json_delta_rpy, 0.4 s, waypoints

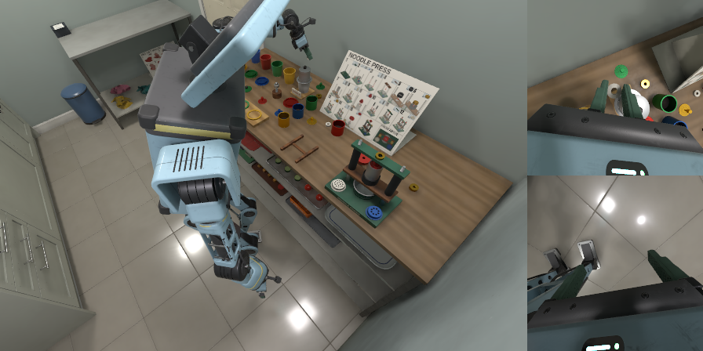R 118 -300 393, 0 0 -100, -2 -100 0, 110. L 466 644 1038, 50 0 -87, -1 -100 -1, 25. Base. Camera 210 -616 1716, -3 60 -80, 100 -5 -8

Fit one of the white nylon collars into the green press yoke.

{"right": {"position": {"x": 0.2, "y": 0.0, "z": 0.0}}, "left": {"position": {"x": 12.4, "y": -152.2, "z": 29.3}, "rotation": {"roll": -0.4, "pitch": -0.2, "yaw": -11.6}, "grip": 0.20}, "base": {"forward": -0.1, "left": 0.1, "turn_left": 0.0}}
